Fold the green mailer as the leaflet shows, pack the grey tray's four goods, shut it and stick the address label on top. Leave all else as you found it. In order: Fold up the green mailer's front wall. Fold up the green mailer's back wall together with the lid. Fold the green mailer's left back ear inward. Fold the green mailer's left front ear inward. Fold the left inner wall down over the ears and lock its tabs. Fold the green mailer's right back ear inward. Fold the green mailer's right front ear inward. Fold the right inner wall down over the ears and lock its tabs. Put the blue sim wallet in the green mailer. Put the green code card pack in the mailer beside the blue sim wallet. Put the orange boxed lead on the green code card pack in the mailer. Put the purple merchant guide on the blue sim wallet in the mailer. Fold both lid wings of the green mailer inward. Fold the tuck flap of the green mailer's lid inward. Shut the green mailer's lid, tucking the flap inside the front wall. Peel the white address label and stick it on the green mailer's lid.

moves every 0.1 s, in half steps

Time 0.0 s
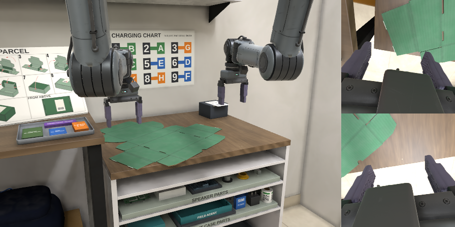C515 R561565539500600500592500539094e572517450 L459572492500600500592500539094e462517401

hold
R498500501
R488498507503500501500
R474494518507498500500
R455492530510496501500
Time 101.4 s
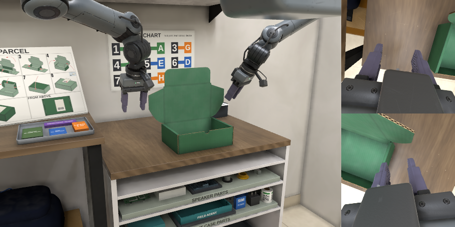C515 R563562555458585531558499581035e659465539 L463562502487594530592500540057e428475424

R529484513499464498500 L410504444484498493500e482474436
R525484515498464497500 L409506443484500493500e487474443
R521484515498462497500 L409504443484500493500
R515484517499462498500 L410504444484498493500
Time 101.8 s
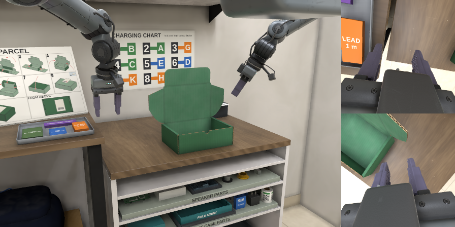C515 R568559558453587517532499595035e665460536 L443563490492598518591500541057e425469411

R509484518499464498500 L410506444484498493500
R503484521499464498500 L409504443484500493500
R497484523499464498500 L409504443485500495500
R493484523498464497500 L409504443485498495500
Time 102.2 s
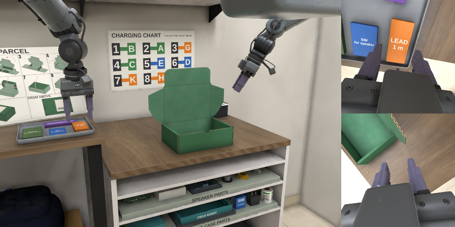C515 R569555562451587503505499600035e665458536 L423564477497600507591500541057e425467405

R487484524498462497500e460484526 L417504447485498495500e497486499
R483484526499462498500e455482530 L448502468491500496500e498488504
R482484527499464498500 Le499496503
R483486526498464497500
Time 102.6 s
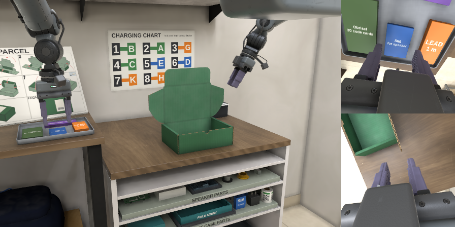C515 R566552568454588488476501597035e655454542 L411564470500600500591500542057e424465405

R484486524499466498500
R489490516500480500500
hold
hold
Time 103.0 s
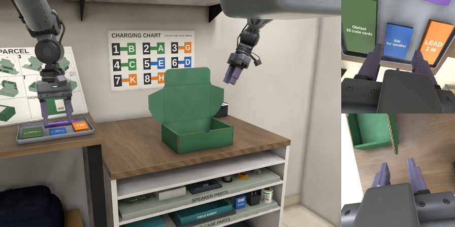C515 R564550571457588480461501592035e648453546 L411564470500600500591500542057e424465405

hold
L497518499500500500503
L496534500
L499534498
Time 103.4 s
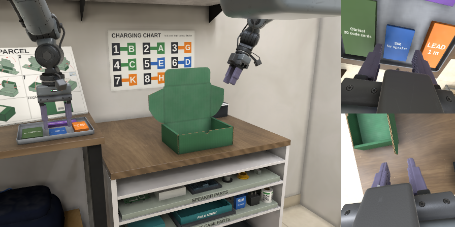C515 R564550571457588481461501592035e648453546 L411568470500600500591500542057e425466406

L500524500
L500516500
L498510501
hold
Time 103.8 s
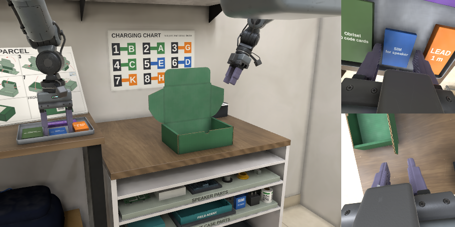C515 R564550571457588481461501592035e648453546 L411572470500600500591500542060e425468407

L500502500
L502500499500500500497
L502500499500500500496
L500500500
hold
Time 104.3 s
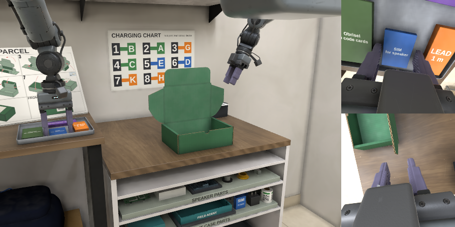C515 R564550571457588481461501592035e648453546 L411572470500600500591500542056e425468407

L500500500500500500497
hold
L500500500500500500497
hold
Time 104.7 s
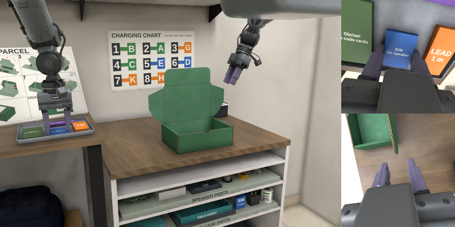C515 R564550571457588481461501592035e648453546 L411572470500600500591500542050e425468407

L500500500500500500497
hold
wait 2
L511462507
L526430517
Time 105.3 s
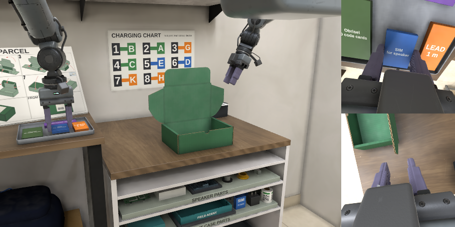C515 R564550571457588481461501592035e648453546 L413567471500600500591500542049e425467406

L552446532
L578482544
L592498552
L590500553
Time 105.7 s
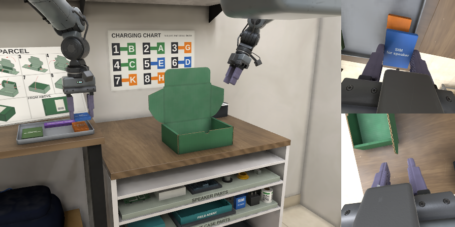C515 R564550571457588481461501592035e649453546 L430562481500600500591500542049e425467411

L590500553e507510559
L591500550499502498500e508496568
L590500553e510488575
L589500551e515492575
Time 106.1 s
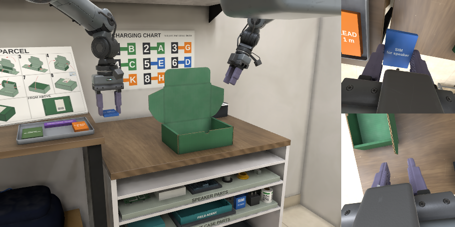C515 R564550571457588481461501592035e648452546 L447562491500600500591500541049e427467426

L589500551e520494576
L589500551e526490582
L589502551500502500500
L589504551
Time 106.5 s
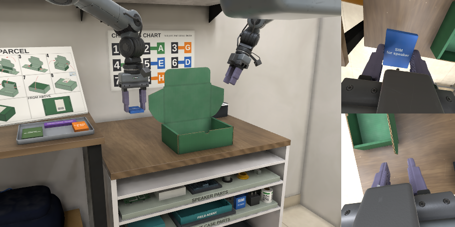C515 R564550571457588481461501592035e648453546 L470563503500600499591500540049e433466444

L590510549
L589518547
L590524544e556520569
L590528544502502499500e561520566
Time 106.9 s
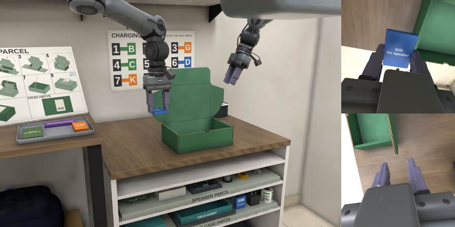C515 R564550571457588481461501592035e648453546 L487566512500600499591500540049e444471460

L589530542e565524561
L589530542
L588530545
L588530545
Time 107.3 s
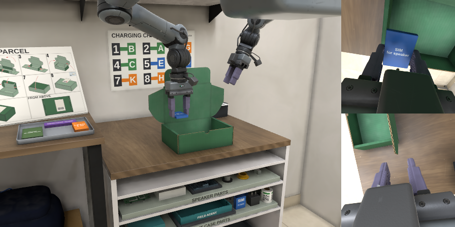C515 R564550571457588481461501592035e648453546 L510574523500600500592500540049e460477473

L589532542
L585538540
L576554536
L561570528
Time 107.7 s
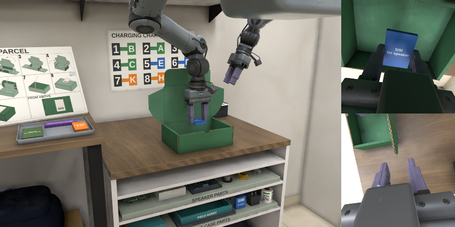C515 R564550571457588481461501592035e648453546 L527584531500600500592500540049e481484481

L544582518
L528586511501502502500
L513576506
L502556503502500499509
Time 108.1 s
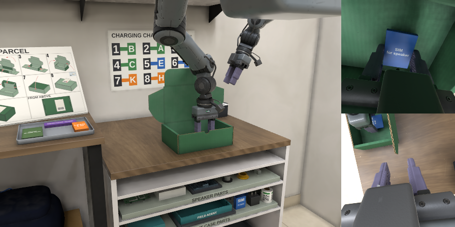C515 R564550571457588481461501592035e648453546 L533601533500600500592500539049e499492481

L496530500
hold
hold
hold
hold
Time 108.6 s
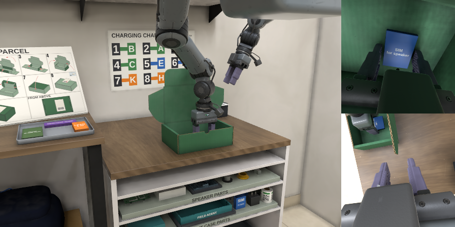C515 R564550571457588481461501592035e649453546 L533604533500600500592500539058e501494480

L502454499
L500410496498500501497e437454512
L480396491e424448509
L466406478e416458497
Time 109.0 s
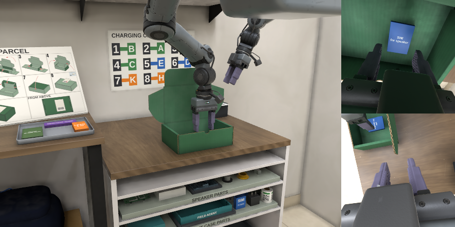C515 R564550571457588481461501592035e648452546 L531588532500600500592500539058e489487482

L442424465e404462483
L424440459
L413450457500500500497
L410456456
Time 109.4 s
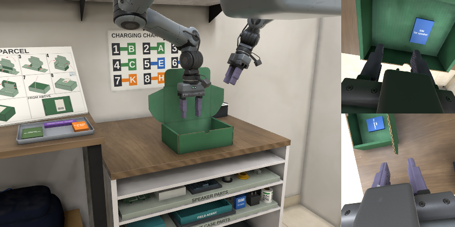C515 R564550571457588481461501592035e649453546 L516574524500600501592500539052e467480476

L410460456498500501497e416456457
L409464457e422448456
L407470458499498498497e425460445
L404474457
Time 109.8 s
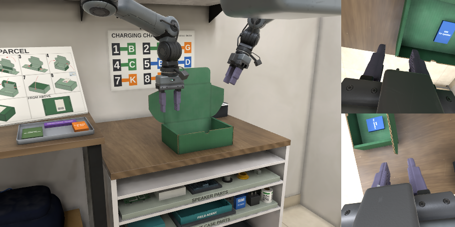C515 R564550571457588481461501592035e648452546 L496566515500600500592500540046e449471465

L404476457500500500497
R500500500 L405480459
L403488456498500501497
L404492453e455476429
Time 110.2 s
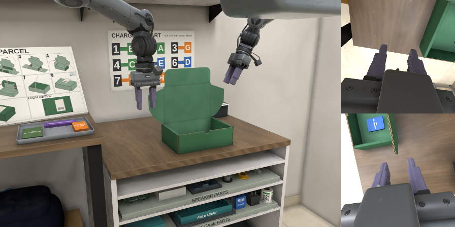C515 R564550571457588481461501592035e648452546 L474562505500600500592500540040e436467449

L405498455500500500497
L405502455500498500500
L404504453500498500497
L404504453
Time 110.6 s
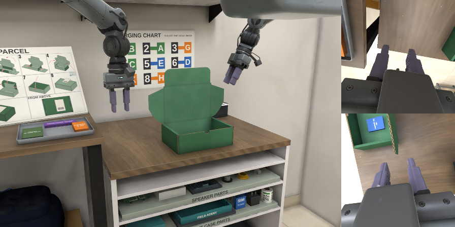C515 R564550571457588481461501592035e649453546 L453562495500600500591500540034e428463433

L404504453498500501497
L404504453e487486443
L404504453500500500497e489484446
L404502453
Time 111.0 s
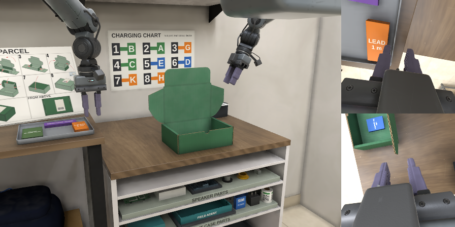C515 R564550571457588481461501592035e648453546 L434562486500600500591500540028e425461420

L404502453500498500497
L404502453
L404504453500500500497
L404504453
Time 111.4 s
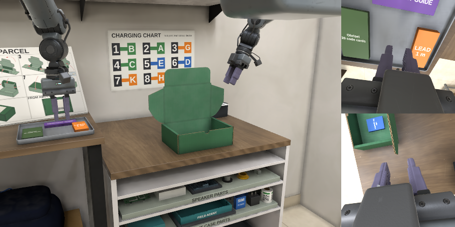C515 R564550571457588481461501592035e649453546 L410563475501600500591500541022e424460411

L405504455
L411502458
L446500472
hold
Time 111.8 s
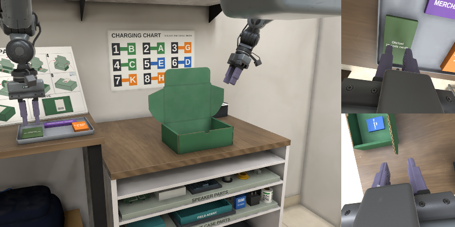C515 R564550571457588481461501592035e649453546 L392563466501600500591499541022e424460409

L501502502499500503497
L501502502499500503497
L500500500500500500500
hold
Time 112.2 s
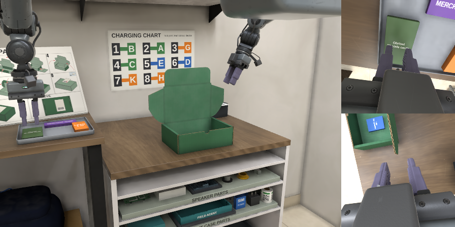C515 R564550571457588481461501592035e649453546 L392564466500600500591500541022e424460409

hold
hold
hold
L504518500500498500500
L506534499
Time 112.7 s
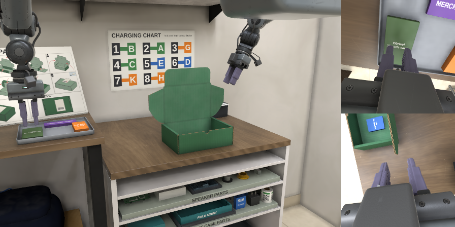C515 R564550571457588481461501592035e649453546 L392565466500600500591500541019e424461409

L504534500500498500500
L503522501
L514510508
L527502514
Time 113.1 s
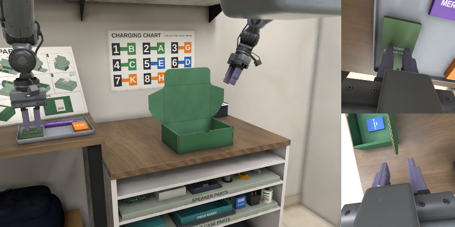C515 R564550571457588481461501592035e648453546 L394570466500600500591500542019e424463410

L522498510
L508492502500500500540
L497484499500500500540
L497482499500500500540
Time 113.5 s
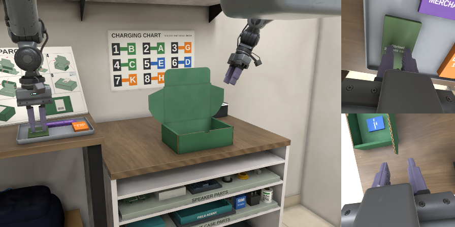C515 R564550571457588481461501592035e649453546 L396568468500600500591500542019e424463410

L500488500500500500540
L500496500500500500540
L500500500500500500540
L500500500500500500527
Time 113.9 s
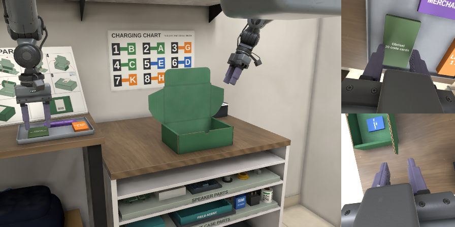C515 R564550571457588481461501592035e649453546 L396567468500600500591500542055e424462409

hold
hold
hold
hold
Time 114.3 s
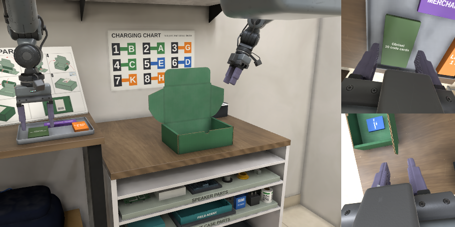C515 R564550571457588481461501592035e649453546 L396567468500600500591500542067e424462409

hold
L498504501500500500503
L498510504500502500500
L499520503
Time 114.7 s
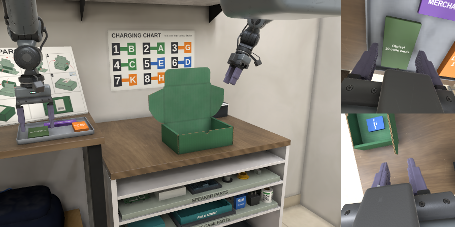C515 R564550571457588481461501592035e649453546 L396568468500600500591500541070e424463410

L501524502e501504513
L500520500
L500512500
hold
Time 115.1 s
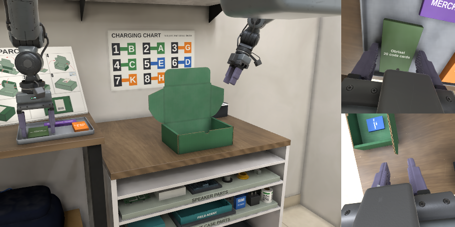C515 R564550571457588481461501592035e648452546 L396572468500600500591500541070e424464412

L500502500
L498500501500500500497
L500500500
hold
hold
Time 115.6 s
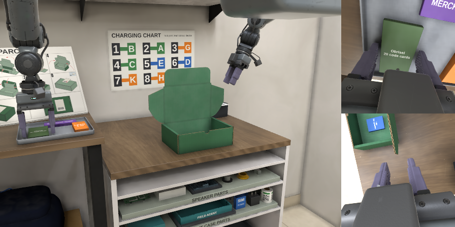C515 R564550571457588481461501592035e648452546 L396572468500600500591500541070e424464412

hold
L500500500500500500497
hold
L500500500500500500497
